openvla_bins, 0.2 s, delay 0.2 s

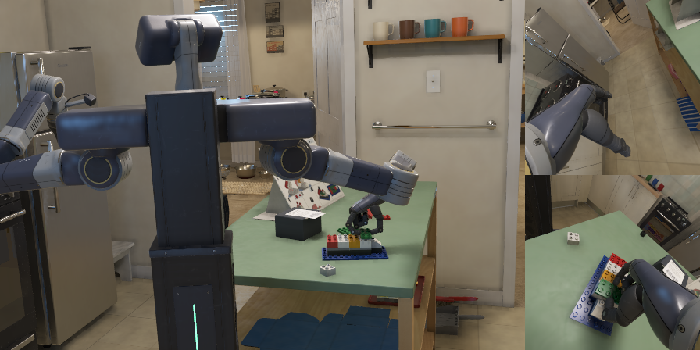R 304 181 1853, 4 100 8, -100 3 9, 16, tips 17 25 107, 17 67 108, 6 45 62, -10 43 56, -22 42 51. L -539 -48 1786, 5 98 20, 2 20 -98, 96, tips 15 12 123, 21 -106 124, 4 -106 125, -13 -107 122, -28 -104 102. Base. Camera 1426, -5 -98 -20

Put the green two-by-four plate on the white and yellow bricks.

127 131 129 124 128 127 3 128 128 128 128 128 128 128 128 128 128 128 128 128 128 128 128 128 128 128 128 128 255 128 128 128 128 128 128 128 128 128 128 128 128 128 128 128 128 128 128
